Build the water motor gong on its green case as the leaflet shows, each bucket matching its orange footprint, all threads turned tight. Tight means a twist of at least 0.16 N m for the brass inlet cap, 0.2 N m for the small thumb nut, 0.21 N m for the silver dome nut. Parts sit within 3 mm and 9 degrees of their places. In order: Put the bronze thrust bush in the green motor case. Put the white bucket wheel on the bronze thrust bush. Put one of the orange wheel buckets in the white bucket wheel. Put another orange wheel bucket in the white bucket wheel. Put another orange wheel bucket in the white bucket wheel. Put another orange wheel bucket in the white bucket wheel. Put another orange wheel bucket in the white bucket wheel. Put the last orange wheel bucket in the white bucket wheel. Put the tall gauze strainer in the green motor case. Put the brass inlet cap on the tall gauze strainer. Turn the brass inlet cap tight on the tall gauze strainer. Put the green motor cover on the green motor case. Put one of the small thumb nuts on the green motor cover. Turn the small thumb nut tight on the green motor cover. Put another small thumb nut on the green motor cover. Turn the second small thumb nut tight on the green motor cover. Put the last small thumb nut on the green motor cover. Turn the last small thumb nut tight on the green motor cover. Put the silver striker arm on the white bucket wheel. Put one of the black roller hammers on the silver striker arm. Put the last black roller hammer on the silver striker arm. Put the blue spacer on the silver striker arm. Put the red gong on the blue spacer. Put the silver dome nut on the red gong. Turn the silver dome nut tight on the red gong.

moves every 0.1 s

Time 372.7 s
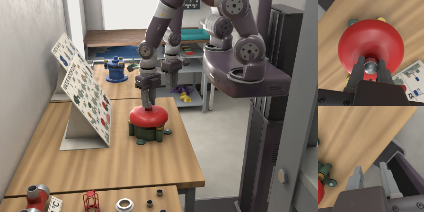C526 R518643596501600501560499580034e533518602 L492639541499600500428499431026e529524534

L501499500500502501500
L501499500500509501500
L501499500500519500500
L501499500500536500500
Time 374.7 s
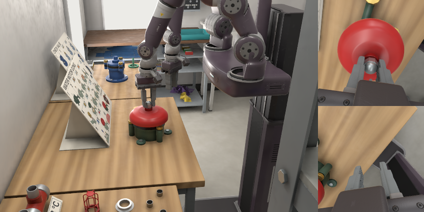C526 R518643596501600501560499580034e534518602 L492640542499600500599501517026e529523535

L501499499500561500500
L501499499500560500500
L501499498499560501500
L501499499500560501500
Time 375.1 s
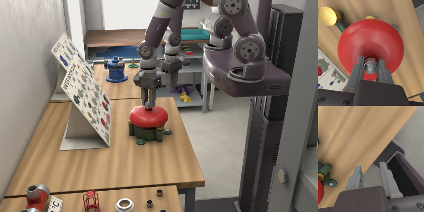C526 R518643596501600501560499580034e534518602 L492640541499600500575500434026e529523535

L501499499500560500500
L500500499499560500500
L500500499500556501500
L500499499500535501500
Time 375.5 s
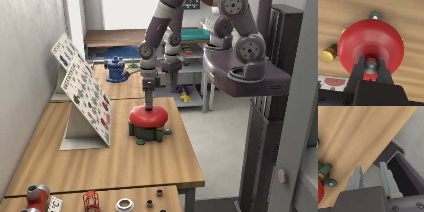C526 R518643596501600501560499580034e534518602 L492640541499600500502500400026e528524535

L500499499500512501500
hold
hold
L500499499500500501511
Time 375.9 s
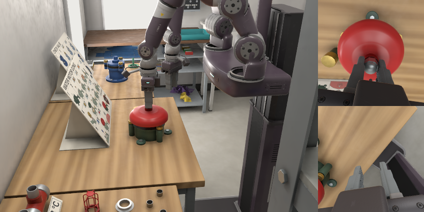C526 R518643596501600501560499580034e534518602 L492640541499600500497500400029e529524534

hold
hold
hold
L502500501500496500500
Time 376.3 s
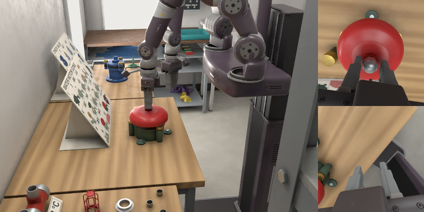C526 R518643595501600501560499580034e534518602 L492640541499600500498500400037e529523534

L502500501500476500500
L501499500500455500500
L500499500500446500500
L501499500500444500500
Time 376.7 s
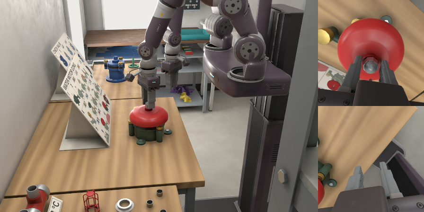C526 R518643596501600501560499580034e534518602 L492640541499600499558500419037e529524535

L501499500500443500500
L501499500500443500500
L501500500500444500500
L501499500500443500500
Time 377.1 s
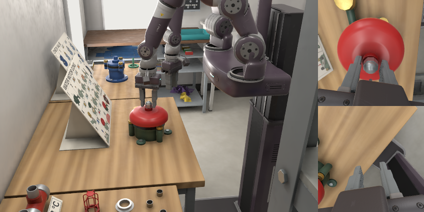C526 R518643596501600501560499580034e534518602 L492640541499600499599501490037e529524535

L501499500500442501500
L501499500500442501500
L501499500501444500500
L501499500501444500500
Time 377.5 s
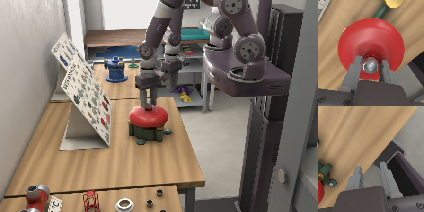C526 R518643596501600501560499580034e534518602 L492640541499600500573501568037e529524535

L501500499500443500500
L501500500500443500500
L501499500500443500500
L501499500500443500500
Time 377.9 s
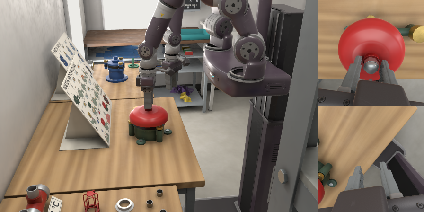C526 R518643596501600501560499580034e534518602 L492640541499600499498501600037e529524535

L501499500500443500500
L501499500501443501500
L501499500501444501500
L501499500500444500500
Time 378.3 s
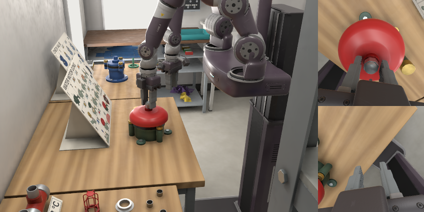C526 R518643596501600501560499580034e534518602 L492640541499600500424499565037e529524534

L501499500500443500500
L501499500500443500500
L501499500500444500500
L501499500500443501500
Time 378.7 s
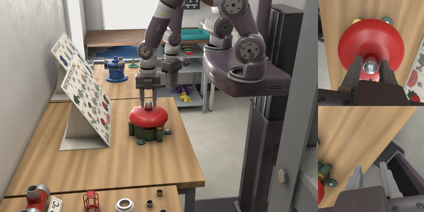C526 R518643596501600501560499580034e534518602 L492640541499600499401499486037e529524535

L501500500500443501500
L501500500500447500500
L501499500500467500500
L501499500500488501500
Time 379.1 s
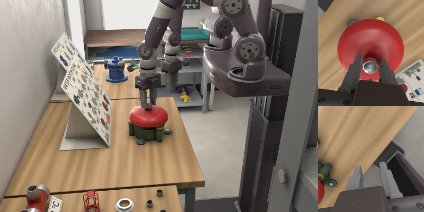C526 R518643596501600501560499580034e534518602 L492640541499600499427499431037e529524535

hold
hold
L501499500500501500463
hold
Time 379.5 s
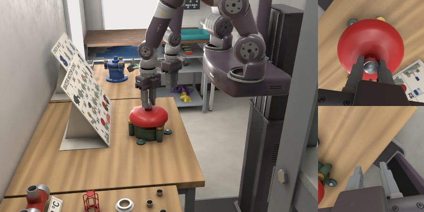C526 R518643596501600501560499580034e534518602 L492640541499600499427499431026e529524535

hold
hold
L501499500500501500500
L501499500500508500500
L501499500500519500500
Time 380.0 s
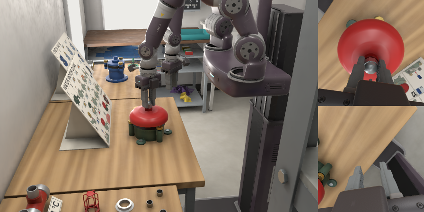C526 R518643596501600501560499580034e534518602 L492640541499600499422499438026e529524535

L501499500500537500500
L501499500500551500500
L501499500500558500500
L501499500500560500500
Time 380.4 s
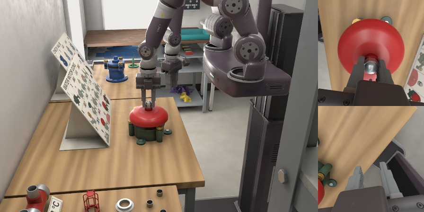C526 R518643596501600501560499580034e534518602 L492640541499600500400499508026e529524534

L501499500499560500500
L501499500499560500500
L501499500499560500500
L501499500499561500500
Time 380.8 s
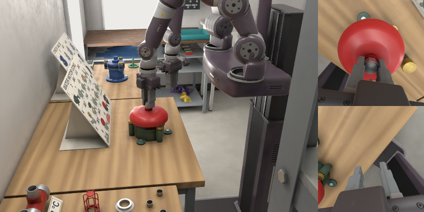C526 R518643595501600501560499580034e534518602 L492640541499600500444499583026e529524534

L501499500499560500500
L501499499499559500500
L501499499499560500500
L501499499499560500500
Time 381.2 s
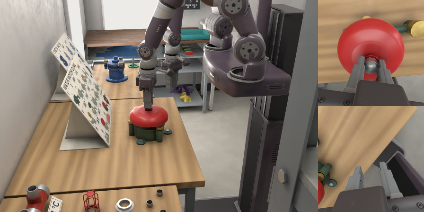C526 R518643596501600501560499580034e534518602 L492640541499600500529500596026e529524534

L501499499499560501500
L501499499499560501500
L501499499499561501500
L501499499499561501500
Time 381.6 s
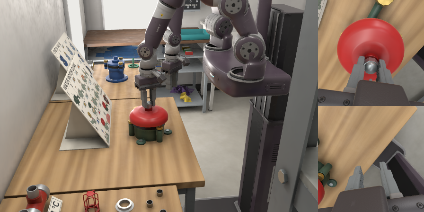C526 R518643596501600501560499580034e534518602 L492640541500600500593500537026e529524534

L501499499499559501500
L501499499499559501500
L501499499500559501500
L501499499500560501500
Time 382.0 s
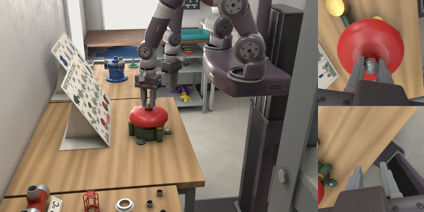C526 R518643596501600501560499580034e534518602 L492640541500600500588500452026e529524534

L501499499500561501500
L501499499500560501500
L501499499500559501500
L501499499500555501500
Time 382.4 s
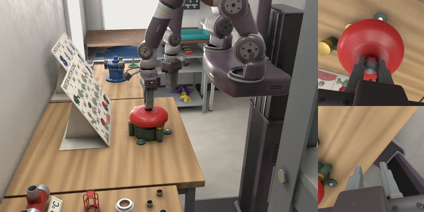C526 R518643596501600501560499580034e534518602 L492640541500600499518499402026e529524535

L501499499500535501500
hold
hold
hold
L501499499500500501511
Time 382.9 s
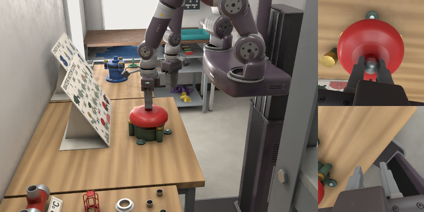C526 R518643596501600501560499580034e534518602 L492640541499600499497499400026e529524535

hold
hold
hold
L500500501500487500500
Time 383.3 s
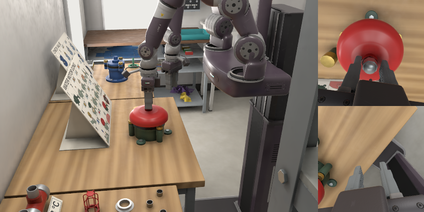C526 R518643595501600501560499580034e534518602 L492640541499600499497499400037e529524535

L500500501501465500500
L501499500501449500500
L502499499500444500500
L502499500500443500500
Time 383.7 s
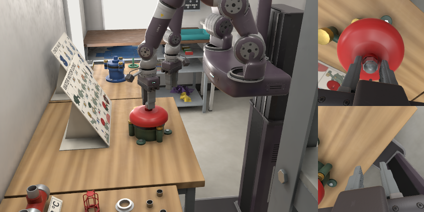C526 R518643596501600501560499580034e534518602 L492640541499600500559500419037e529524534

L501499500500444500500
L501499500500443500500
L501499500500443500500
L501499500500444500500
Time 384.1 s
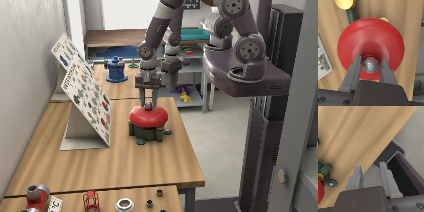C526 R518643596501600501560499580034e534518602 L492640541499600500600501491037e529524534

L501500500500443500500
L501500500500443500500
L501499500500444500500
L501499500500444500500
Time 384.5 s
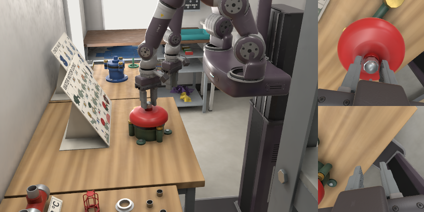C526 R518643596501600501560499580034e534518602 L492640541499600499574501568037e529524534

L501499500500443501500
L501499500500443501500
L501499500501444500500
L501499500501443500500
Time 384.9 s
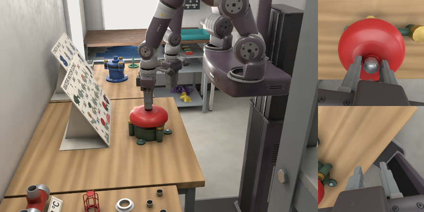C526 R518643596501600501560499580034e534518602 L492640541499600500498500600037e529524534

L501499500500443500500
L501499500500443500500
L501500500500443500500
L501500500500443500500
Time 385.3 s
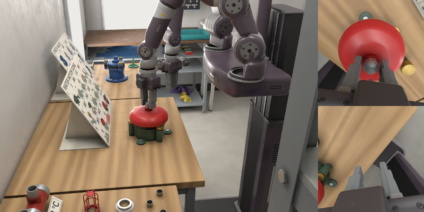C526 R518643596501600501560499580034e534518602 L492640541499600499423500564037e529524534

L501499500500444501500
L501499500500444501500
L501499500501444501500
L501499500501444500500
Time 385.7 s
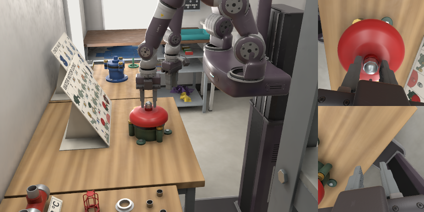C526 R518643596501600501560499580034e534518602 L492640541499600499401499486037e529524534

L501499500500443500500
L501499500500455500500
L501499500500478501500
L501499500
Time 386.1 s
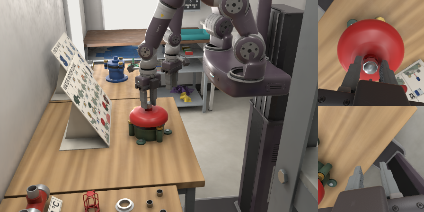C526 R518643596501600501560499580034e534518602 L492640541499600500427499431037e529524534

L501499500500500500500
hold
hold
L501499500500500500463
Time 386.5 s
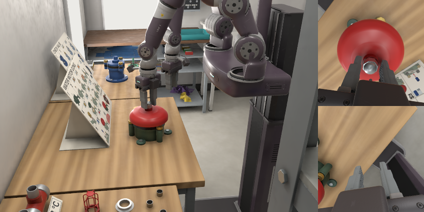C526 R518643596501600501560499580034e534518602 L492640541499600500428499431037e529524534

hold
hold
hold
L500499500500505500500
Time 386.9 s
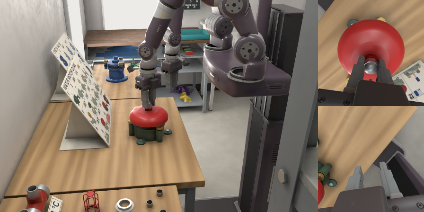C526 R518643596501600501560499580034e534518602 L492640541499600500428499431026e529524534

L500499500500513500500
L501499500500528500500
L501499500500545500500
L501499500500556500500
